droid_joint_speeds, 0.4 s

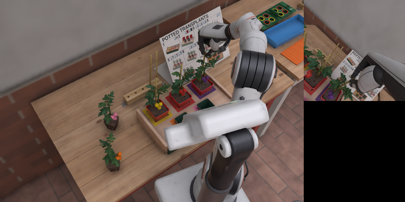R joints 36 20 99 35 53 -103, 631 -252 1086, 8 -1 -100, 93 37 7, 0, tips 21 54 177, 23 79 178, 9 64 90, -14 61 79, -31 59 72. Torso joints 595. Base. Camera -211 353 2119, 54 -22 -82, -37 -93 0

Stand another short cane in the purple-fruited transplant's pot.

[0.00, 0.00, 0.00, 0.00, 0.00, 0.00, 0.98, -0.001, -0.022, 0.003, -0.003, 0.021, 0.003, 0.000, 0.000, 0.000, 0.001, -0.002, 0.003, 0.000, 0.000, 0.000, 0.000, 0.000, 0.000, 0.000]
